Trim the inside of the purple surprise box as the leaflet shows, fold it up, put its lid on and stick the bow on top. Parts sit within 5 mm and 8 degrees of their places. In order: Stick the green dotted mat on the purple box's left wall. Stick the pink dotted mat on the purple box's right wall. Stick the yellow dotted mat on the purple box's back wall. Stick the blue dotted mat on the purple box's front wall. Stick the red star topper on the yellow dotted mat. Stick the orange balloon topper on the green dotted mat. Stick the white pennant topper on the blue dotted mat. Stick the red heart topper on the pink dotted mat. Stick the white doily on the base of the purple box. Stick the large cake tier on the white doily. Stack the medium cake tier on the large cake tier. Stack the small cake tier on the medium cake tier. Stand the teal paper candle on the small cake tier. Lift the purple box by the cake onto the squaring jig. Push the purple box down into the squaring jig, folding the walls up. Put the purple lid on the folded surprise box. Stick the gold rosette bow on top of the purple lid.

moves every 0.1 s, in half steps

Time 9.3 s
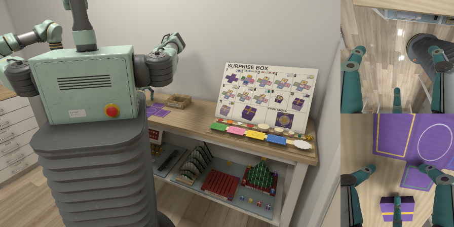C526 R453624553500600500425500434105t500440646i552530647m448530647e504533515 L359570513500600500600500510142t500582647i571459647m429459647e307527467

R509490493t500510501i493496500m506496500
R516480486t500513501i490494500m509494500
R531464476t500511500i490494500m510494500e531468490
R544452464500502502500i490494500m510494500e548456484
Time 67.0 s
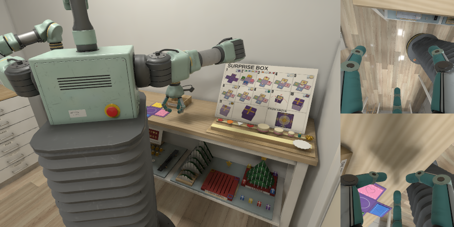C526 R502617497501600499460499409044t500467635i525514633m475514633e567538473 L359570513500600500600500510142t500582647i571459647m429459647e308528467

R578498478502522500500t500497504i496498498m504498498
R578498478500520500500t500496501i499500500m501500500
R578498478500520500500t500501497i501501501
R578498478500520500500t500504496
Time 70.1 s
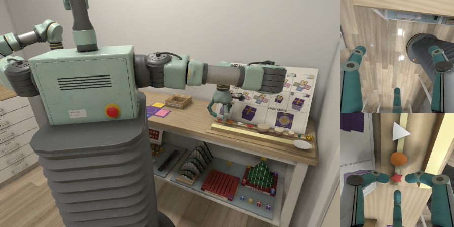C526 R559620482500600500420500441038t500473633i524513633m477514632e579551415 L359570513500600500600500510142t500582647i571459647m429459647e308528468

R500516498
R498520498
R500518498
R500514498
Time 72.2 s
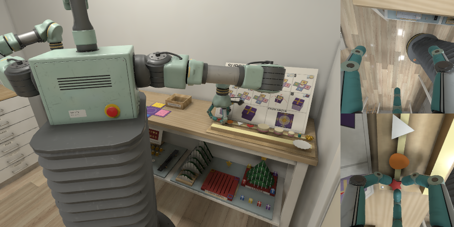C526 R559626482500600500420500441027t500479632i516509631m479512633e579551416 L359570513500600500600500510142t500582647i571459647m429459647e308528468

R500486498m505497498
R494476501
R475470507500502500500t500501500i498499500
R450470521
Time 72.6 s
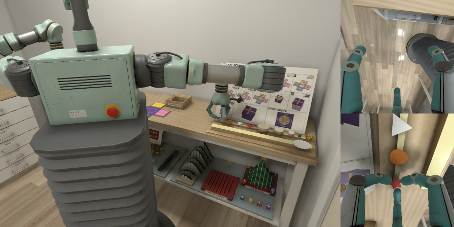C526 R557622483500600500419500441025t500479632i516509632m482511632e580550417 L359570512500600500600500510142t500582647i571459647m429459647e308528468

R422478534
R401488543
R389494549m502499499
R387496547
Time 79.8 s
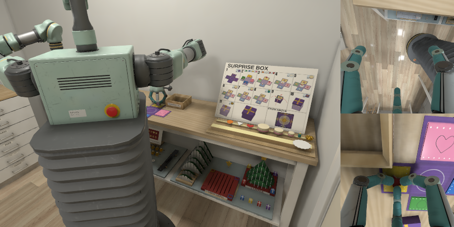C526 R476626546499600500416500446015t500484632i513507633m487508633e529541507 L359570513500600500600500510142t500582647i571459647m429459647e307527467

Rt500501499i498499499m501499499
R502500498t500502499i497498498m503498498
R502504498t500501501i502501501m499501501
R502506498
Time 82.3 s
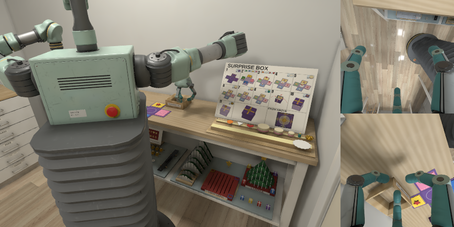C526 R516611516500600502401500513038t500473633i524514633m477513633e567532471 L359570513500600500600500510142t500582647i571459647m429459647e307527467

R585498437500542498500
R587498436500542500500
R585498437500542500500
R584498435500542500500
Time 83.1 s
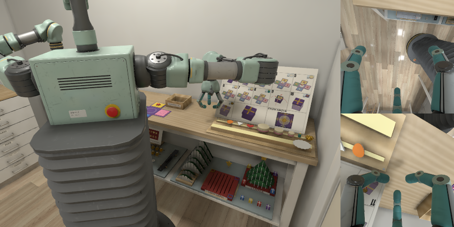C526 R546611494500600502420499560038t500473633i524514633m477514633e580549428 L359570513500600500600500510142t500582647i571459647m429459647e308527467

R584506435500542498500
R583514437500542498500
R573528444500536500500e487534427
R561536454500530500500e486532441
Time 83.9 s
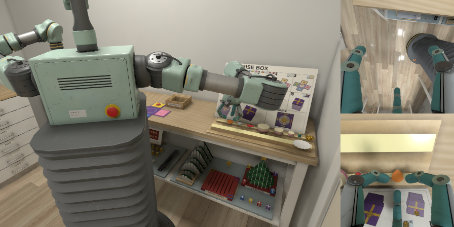C526 R570619477501600502450499587038t500473633i524514633m477514633e576560405 L359570513500600500600500510142t500582647i571459647m429459647e308527468

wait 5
R498496498
hold
hold
R498500498
R498506498
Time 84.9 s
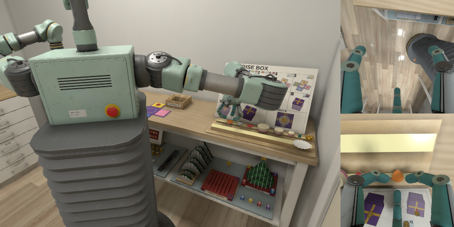C526 R570619477501600502450499587038t500473633i524514633m477514633e576560405 L359570513500600500600500510142t500582647i571459647m429459647e308527468

R498512500
R498518500
R498518498
R498518498
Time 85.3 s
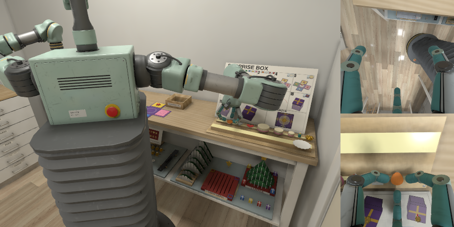C526 R570622477501600502450499587038t500473633i524514633m477514633e576561406 L359570513500600500600500510142t500582647i571459647m429459647e308527468

R498514498
R498510498
hold
hold
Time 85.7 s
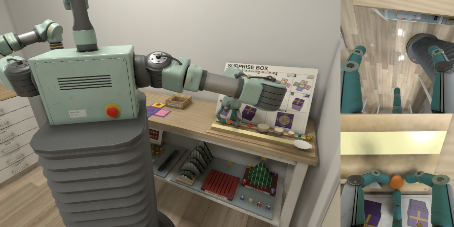C526 R570625477501600502450499587038t500473633i524514633m477514633e576561406 L359570513500600500600500510142t500582647i571459647m429459647e308527468

hold
R500498498t500505500i496497500m504497500
hold
Ri496498500m505497500
Rt500503500i496498500m505498500
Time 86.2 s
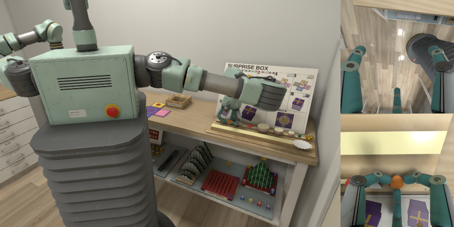C526 R570625477501600502450499587029t500478633i520511633m481511633e576562406 L359570513500600500600500510142t500582647i571459647m429459647e308527468

Rt500503500i496498500m505498500
Rt500498500i496498500m500500499
Rt500500499i498499499m502499498
Rt500502498i497498497m505497497
Rt500502499i498499498m504498498
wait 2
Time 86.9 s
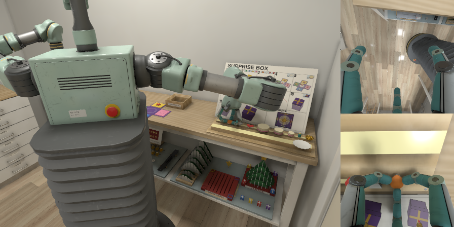C526 R570625477501600502450499587026t500478632i518510632m482510632e576561406 L359570513500600500600500510142t500582647i571459647m429459647e308527468

R496488499500498500500
R492476501500496500500e503496506
R471468512500490500500e507490519
R449468525500482500500e511482539
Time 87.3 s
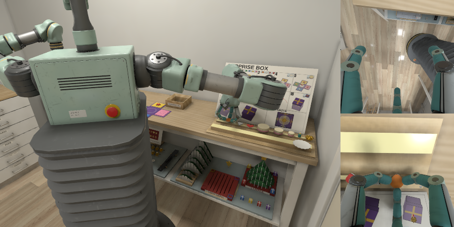C526 R568622478501600502448499585025t500478632i517510632m483510632e576561407 L359570513500600500600500510142t500582647i571459647m429459647e308527468

R418478539500472500500e515470569
R399488547500464500500e518456588
R390494553500460500500e516434611
R386496553500458500500e507426632
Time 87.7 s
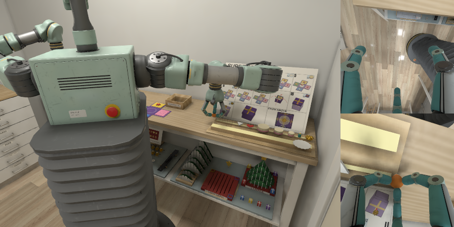C526 R549620488501600502429499570025t500478632i517510632m483510632e580553422 L359570513500600500600500510142t500582647i571459647m429459647e308527468

R384498555500458502500
R382498556500458502500t500502499
R384496553500460502500i498499499m503498498
R384496553500460502500
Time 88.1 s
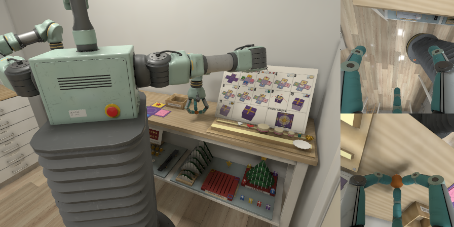C526 R530620498501600502414500551025t500478632i517510632m483510632e577542448 L359570513500600500600500510142t500582647i571459647m429459647e308527468

R386496553500458502500
R386496555500458502500
R386496555500458502500
R386496555500460502500
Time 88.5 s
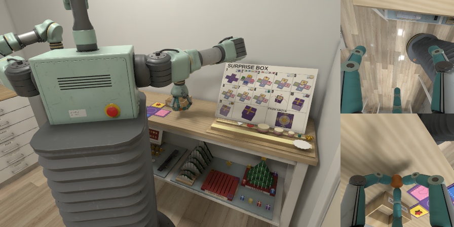C526 R506620510499600501403499523025t500478632i517510632m483510632e566537474 L359570513500600500600500510142t500582647i571459647m429459647e308527467

R386496555500460500500
R386496555502460500500
R386496555502458502500
R386498553502458502500
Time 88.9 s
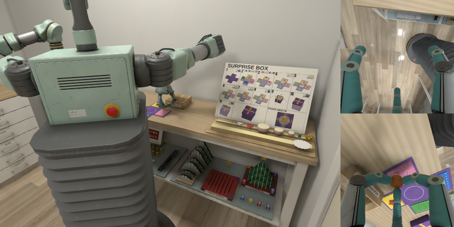C526 R484620521499600501400499497025t500478632i517510632m483510632e548535494 L359570513500600500600500510142t500582647i571459647m429459647e308527467

R386498553500458502500
R386498553500460502500
R388500555502460502500
R390504555502460502500
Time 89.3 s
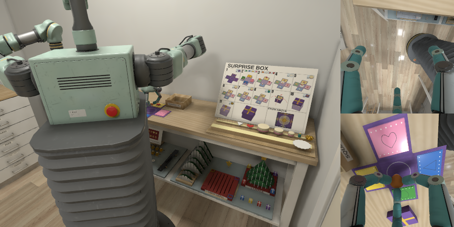C526 R463620532498600501405499470025t500478632i517510632m483510632e529536507 L359570513500600500600500510142t500582647i571459647m429459647e308527467

R400512549502462502500
R415518541502468502500
R439518528502478502500
R462514517502486500500
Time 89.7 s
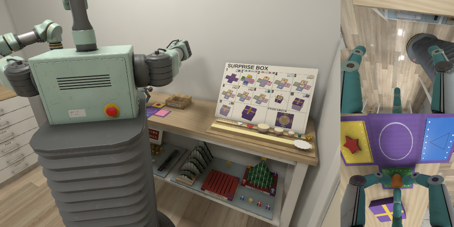C526 R448624539498600501412498453025t500478632i517510632m483510632e512541514 L359571513500600500600500510142t500582647i571459647m429459647e307527467

R483508506
hold
hold
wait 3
R506498499
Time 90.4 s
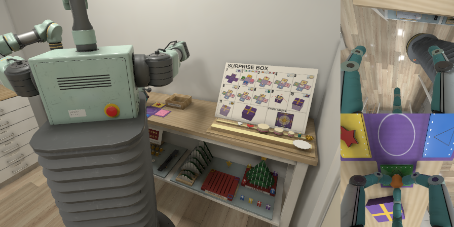C526 R446624540498600501413499451025t500478632i517510632m483510632e510543514 L359570513500600500600500510142t500582647i571459647m429459647e307527467

hold
hold
hold
R502500498
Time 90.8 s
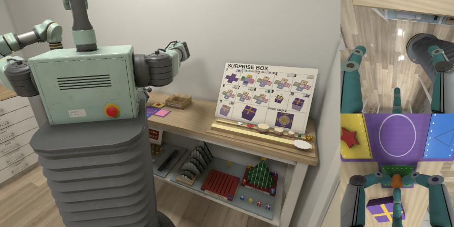C526 R447625540498600501413499451025t500478632i517510632m483510632e510543514 L359570513500600500600500510142t500582647i571459647m429459647e307527467

R502504498
R502510498500502502500
R502514498
R502514498500502500500
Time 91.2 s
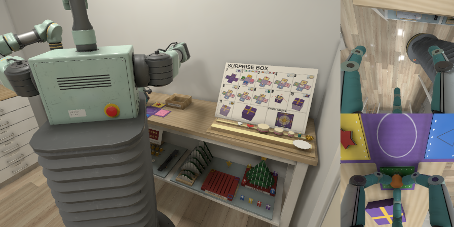C526 R447627540497600501412498452025t500478632i517510632m483510632e510544514 L359570513500600500600500510142t500582647i571459647m429459647e307527467

R502512498
R499508496
R502506498
hold
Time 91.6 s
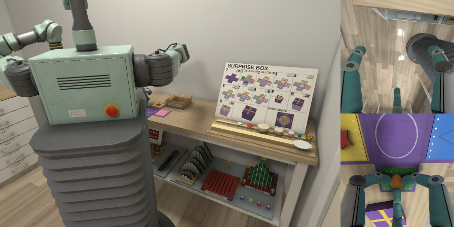C526 R447628540498600501412499452025t500478632i518510632m483510632e510545514 L359570512500600500600500510142t500582647i571459647m429459647e307527467

R502504498
R502500498
R502498498t500502499i499499500m502499499
Rt500501500m501499500
Rt500499500i501500500m499500500
Rt500497500i502501500m498501500
Rt500496500i503502500m496502500
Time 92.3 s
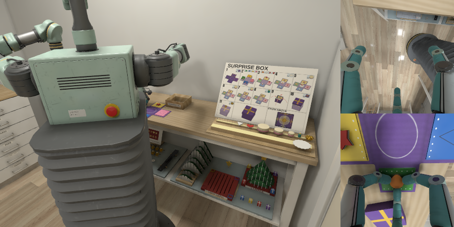C526 R447628540498600501412499452027t500477632i518510632m482510632e510545514 L359571513500600500600500510142t500582647i571459647m429459647e307527467

Rt500496500i504503500m496503500
Ri504502500m496502500
hold
Ri502501501m498501501
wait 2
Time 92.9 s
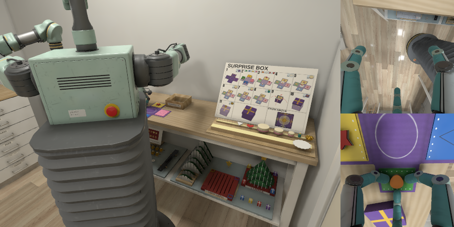C526 R447628540498600501412499452037t500473632i523513633m477513633e510545514 L359570513500600500600500510142t500582647i571459647m429459647e307527467

hold
R502494498
R502490498
R502486498
R502486498
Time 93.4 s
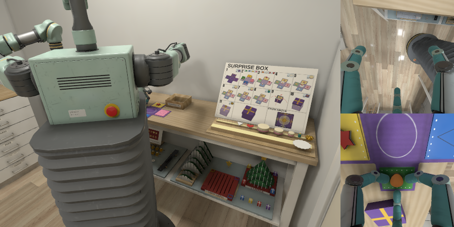C526 R447627540498600501412499452038t500473632i523513633m477513633e510545514 L359570513500600500600500510142t500582647i571459647m429459647e307527467

hold
hold
hold
Rt500509500i493496500m507496500
Rt500513500i489494500m510494500
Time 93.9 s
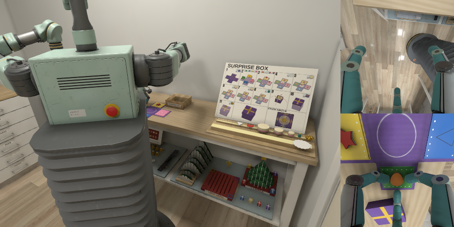C526 R447626540498600501412499452037t500473632i523513633m477513633e510544514 L359570513500600500600500510142t500582647i571459647m429459647e307527467

Rt500501500i499500499m501500499
Rt500501499i497499498m503498498
Rt500501500i496498500m504498500
Rt500503501i497498501m503498501
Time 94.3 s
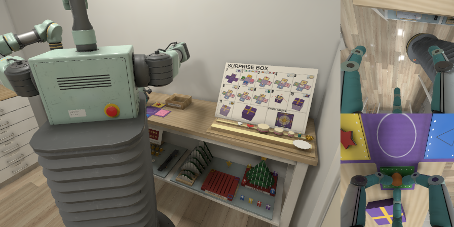C526 R447626540498600501412499452021t500481632i516509632m484509632e510544514 L359570513500600500600500510142t500582647i571459647m429459647e307527467

Rt500504501i497498501m503498501
Rt500500499i499499499m501499499
Rt500502498i496498497m504498497
Rt500500499i499499500m501500500
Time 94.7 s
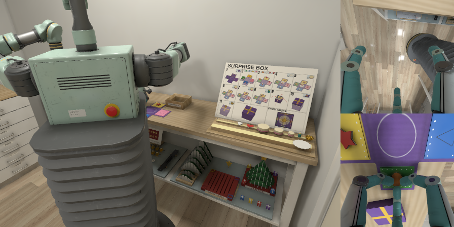C526 R447626540498600501412499452013t500484631i512507631m488507631e510544514 L359570513500600500600500510142t500582647i571459647m429459647e307527467

R502500498t500503500i497498499m503499499
R502504498t500502500m502499499
R502506498
R502506498t500500501i502501501m498501501
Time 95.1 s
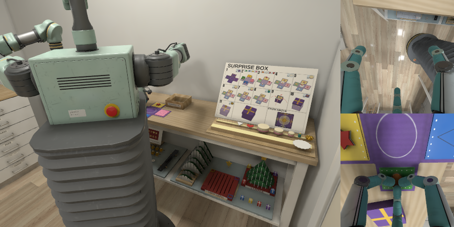C526 R447627540498600501412499452009t500486631i510506631m490506630e510545514 L359570513500600500600500510142t500582647i571459647m429459647e307527467

R502504498m498501502
Rm498501502
Ri502501501
Rt500499502i502501502
hold
Ri502502502
hold
Rt500498502i502502502
R501498496t500490502i509506502m493504500
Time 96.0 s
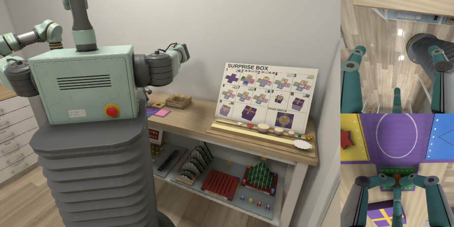C526 R447628540498600501412499452012t500486632i512507632m488507632e510545514 L359570512500600500600500510142t500582647i571459647m429459647e307527467

R505488495500502500500t500489502i510506502
R521476487500506500500t500489502i510506502
R544464478500514500500t500495500i504502500
R570456465500522502500t500501499i499499499
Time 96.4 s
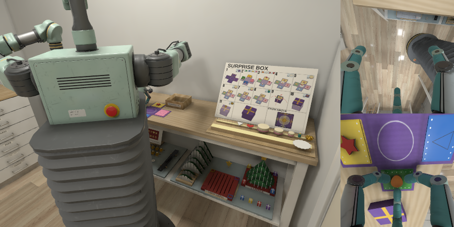C526 R450624538498600501410499456032t500475634i522513634m481511632e513542513 L359571513500600500600500510142t500582647i571459647m429459647e307527467

R591454454498528502500t500504499i497498499
R606460446498534500500i497498499
R612474443498536498500
R614486443498538498500
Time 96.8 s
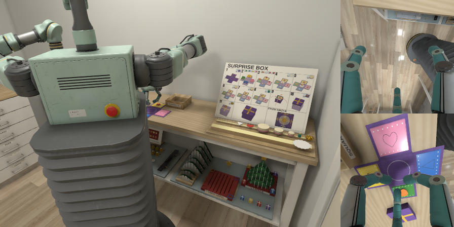C526 R468617529498600502403498475028t500478633i519511633m481511632e532535505 L359570512500600500600500510142t500582647i571459647m429459647e307527467

R614494443498538500500
R614496443498536500500
R615498441498536500500
R615498441498536498500
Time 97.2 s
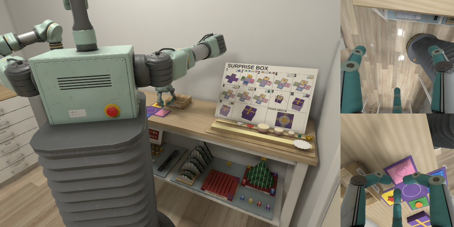C526 R489617519498600501400498499027t500479633i519511633m481511632e552535491 L359570513500600500600500510142t500582647i571459647m429459647e307527467

R615498441498538498500
R613498441498538498500
R613500441498538498500
R612500443498538498500
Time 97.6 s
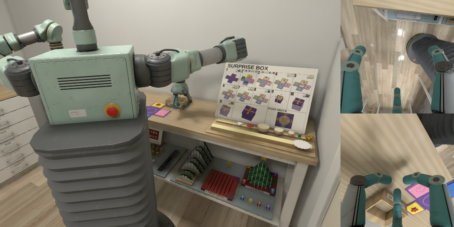C526 R511617508498600501403498523027t500479633i519511633m481511632e568537470 L359570513500600500600500510142t500582647i571459647m429459647e307527467

R614498443498536498500
R614498443500536500500
R613498441500538500500
R611498441500538498500
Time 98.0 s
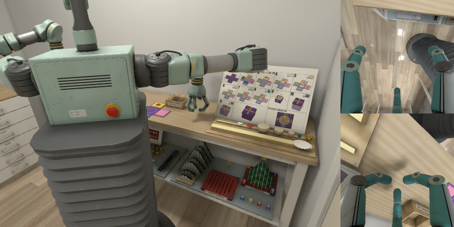C526 R530617498498600501410498543027t500479633i519511633m481511632e578543444 L359570513500600500600500510142t500582647i571459647m429459647e308527467

R612498443498538498500e514540377
R612498443498536498500e505542384
R612498443498536498500e498540391
R613498441500538498500e491530402
